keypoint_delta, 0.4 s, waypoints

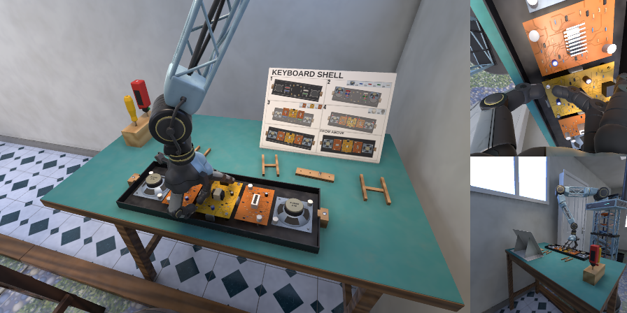R -127 489 433, 3 100 5, 59 -6 81, 11, tips 0 -18 158, 30 123 158, 0 16 161, -30 123 159. Base. Camera 523, -2 60 80, 100 4 0

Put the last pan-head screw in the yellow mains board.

R533456512497500497505499502i500501498m500500500r500502499 B500500500
